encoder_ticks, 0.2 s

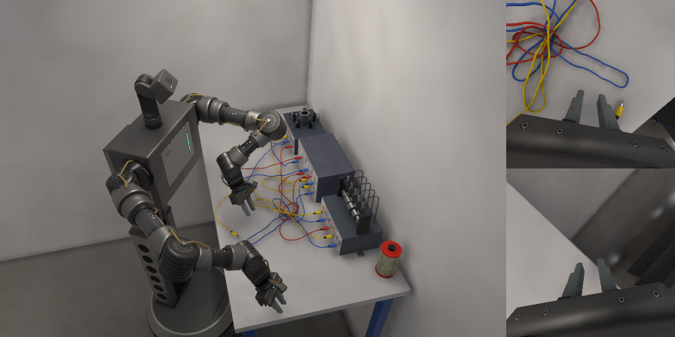R joints 94 36 -121 90 -45 -19 -36, 652 -308 92, 46 -2 -89, -5 -100 0, 26. L joints 95 -3 -125 135 -74 -42 33, 385 80 92, 40 -11 -91, -26 -97 0, 26. Torso joints 937. Base. Camera 869 -997 1413, -29 68 -67, 93 35 -4
3117,2457,667,3073,1530,1828,1643,26,3130,2016,623,3580,1210,1574,2420,26,937,0,0,2048

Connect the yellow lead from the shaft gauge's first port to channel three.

3117,2456,667,3072,1530,1828,1644,26,3097,1951,642,3541,1210,1589,2392,26,937,0,0,2048
